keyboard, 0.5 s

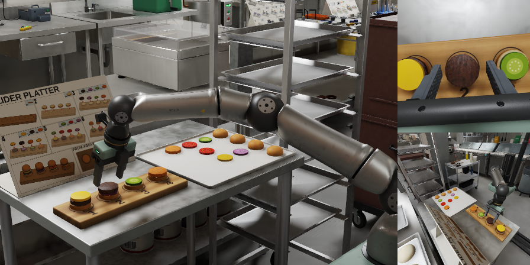R -250 647 1519, -25 94 24, 71 0 71, 66. Camera 725, 0 32 95, 100 0 0

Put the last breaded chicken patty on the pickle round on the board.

> d38 r12 w95 i2 j2
